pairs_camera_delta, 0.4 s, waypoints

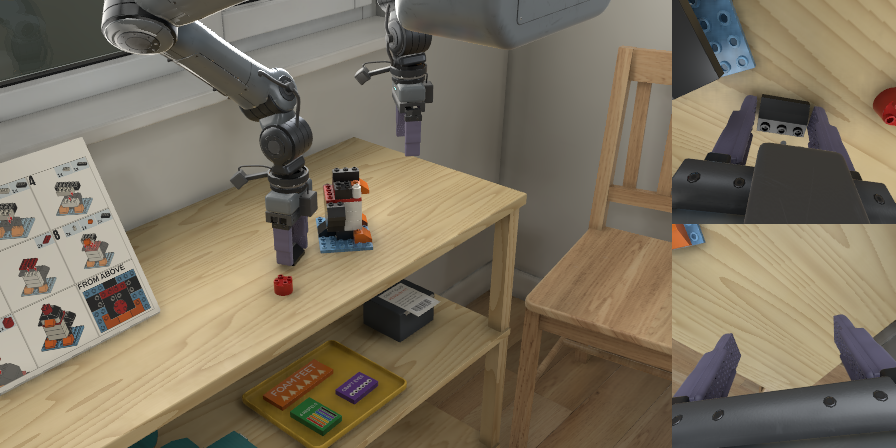R 142 -167 1586, 3 88 47, -9 -47 88, 94. L -77 45 1420, 2 88 47, -36 44 -82, 54. Base. Camera 719, -3 -88 -47

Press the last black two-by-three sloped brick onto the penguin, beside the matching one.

R: position x=+0 y=+0 z=+0 | L: position x=+0 y=-5 z=-3 rotation rx=+0.0 ry=+0.5 rz=+0.2 grip=-18 | base forward=+0 left=+0 turn_left=+0.0
